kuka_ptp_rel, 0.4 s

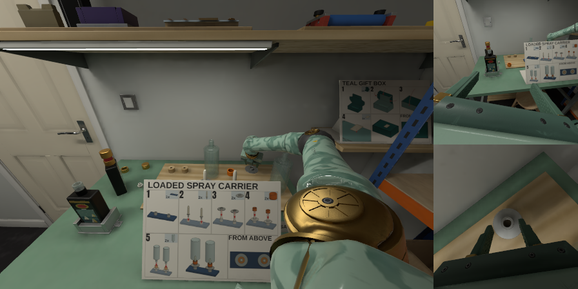R joints 71 86 -91 69 83 -60 94, 378 -761 61, 11 -48 -87, -98 -19 -2, 54. L joints 2 47 20 131 -94 70 -71, 414 230 287, 48 -85 -22, -87 -42 -25, 110. Torso joints 311. Base. Head -54 29. Camera 130 -73 574, 52 -71 -48, -81 -59 0

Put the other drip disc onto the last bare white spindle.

R: PTP_REL {A1 -1.99, A2 -2.75, A3 -0.88, A4 -4.40, A5 -0.27, A6 2.86, A7 -1.42}
